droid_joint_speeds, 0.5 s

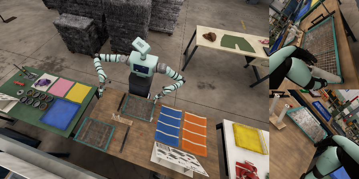R joints 55 91 -52 121 82 -68 73, 477 -332 1016, 0 0 -100, 100 0 0, 81, tips 13 -10 103, 18 89 104, 3 90 105. L joints -10 63 7 139 98 -80 6, 303 277 933, 1 2 -100, -59 81 1, 43, tips 12 -12 105, 18 -68 105, 3 -68 105. Torso joints 273. Base. Camera 976 190 2125, -51 -15 -85, -31 95 2

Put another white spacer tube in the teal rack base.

[0.05, -0.11, -0.01, -0.05, 0.00, -0.08, 0.02, 0.14, 0.000, 0.022, 0.002, 0.000, -0.022, 0.002, 0.000, -0.022, 0.000, 0.02, 0.07, 0.04, 0.02, 0.07, 0.00, 0.06, 0.43, 0.000, 0.000, 0.000, 0.000, 0.000, 0.000, 0.000, 0.000, 0.000, 0.000, 0.000, 0.000, 0.000]
